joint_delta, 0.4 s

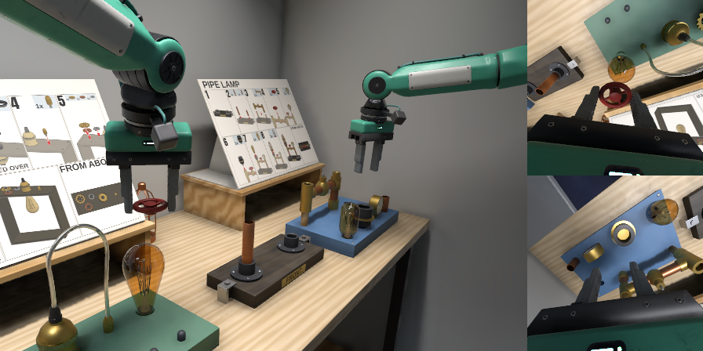R joints 29 41 -54 89 48 -78 38, 534 -290 180, 2 1 -100, 0 100 1, 46. L joints 26 65 -72 119 37 -60 47, 391 314 216, 20 -5 -98, 27 96 0, 50. Torso joints 939. Base. Camera -176 481 427, 81 -52 -27, -53 -85 5

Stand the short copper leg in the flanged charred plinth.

R500517522344546588350500 L500500500500500500500490 B500500500
